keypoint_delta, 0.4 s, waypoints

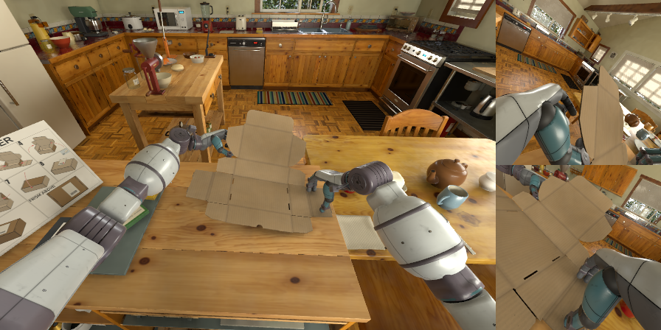R 268 622 524, -13 99 0, -22 -3 98, 80, tips 22 7 153, 29 108 155, 6 108 154. L -40 547 738, 87 42 -27, -30 1 -95, 34, tips 23 -21 138, 23 -96 140, 8 -54 93. Base. Head 9 41. Camera 646, 0 66 75, 100 0 0

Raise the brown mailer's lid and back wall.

R503527501496498498497503490t498505500i501501500m499502502 L519487448469528481484528485t501500500i500500500m500500500 B500500500
